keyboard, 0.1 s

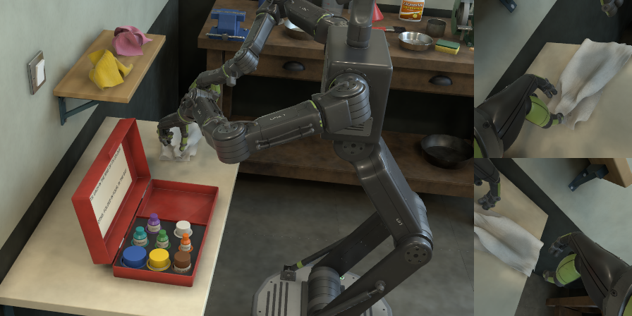R -64 1031 1986, -15 98 15, -96 -18 20, 40, tips 14 20 124, 24 74 126, 7 74 126, -10 40 66, -21 39 60. L -147 1082 1787, 0 100 1, 83 1 -56, 43, tips 15 -18 125, 24 -76 125, 7 -76 126, -10 -40 66, -21 -39 60. Base. Camera 1965, 3 53 85, 100 -5 0

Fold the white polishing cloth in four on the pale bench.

L> d1 f1
